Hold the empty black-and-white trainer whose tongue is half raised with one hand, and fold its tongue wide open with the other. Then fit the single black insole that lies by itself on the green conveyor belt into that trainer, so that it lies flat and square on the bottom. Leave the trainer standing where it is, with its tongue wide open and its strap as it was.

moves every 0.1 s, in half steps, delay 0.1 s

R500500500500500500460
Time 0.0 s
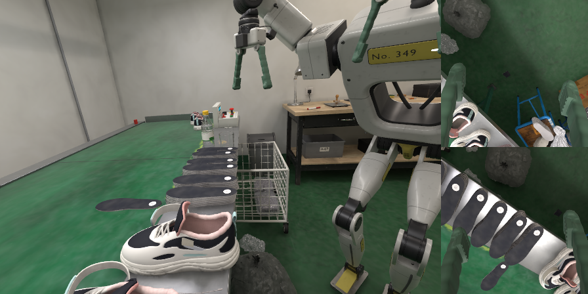C519 R525510427500600500562500422124e542418499 L591498365500600500562500422124e647418319

R487486530494498503460 L483510494501484507500e506500494
R466464576484494507460 L455524486504460516500e510502487
R459456603477492509460 L441532483506448520500e503512480
R465464606475490509460 L441532486507448521500
R473472592477488509460 L446530483507454518500
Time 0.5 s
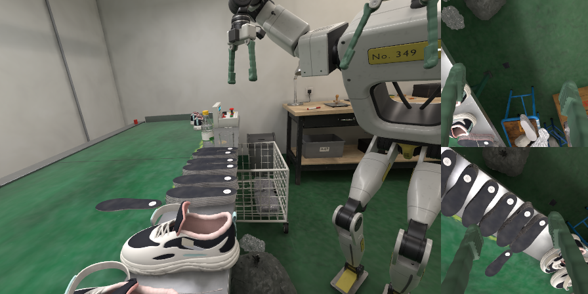C519 R517502447495598483567491426074e547429527 L580504362487599501584512447124e647421315

R485484561483490506460 L462522485507466513500
R493494535487492504460e514552557 L476514490504478510500
R497498528487494504460e517540545 L480512494503484508500
R497498531487494504469e521538544 L480512494504484507500
R497500531489492503500e524536541 L480512494504484507500
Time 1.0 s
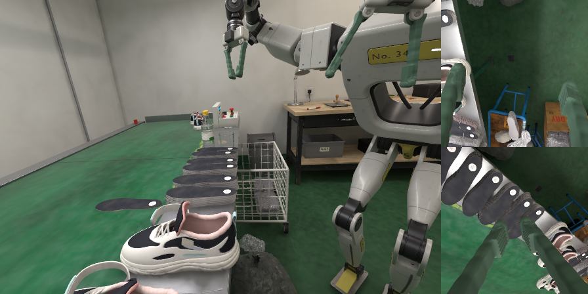C519 R515500459492594467573483434002e552446546 L572509359478597502593522469124e645426311

R497500528489492503500e524536538 L482512493504484507500
R499498524487494504500e524536535 L482512493504484507500
R500502517489494503500e518536530 L483512494504486507500
R500506511489494503500e511538523 L484510496506486506500
R500506508490494504500e511540523 L484508496504488504500
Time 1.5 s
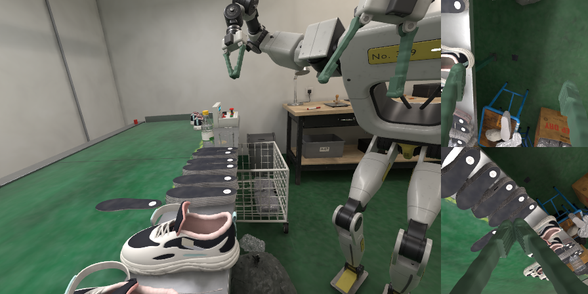C519 R514500464493590456578478441000e556455554 L567512358472596502594528483124e644429308

R500506508490492504500e511536520 L486510494503488506500
R501506510489492503500e516532518 L486512494503488506500
R501504510489492503500 L484510496504488504500
R500506508490492504500 L484510496506486506500
R500506508490494504500 L486510494506486506500
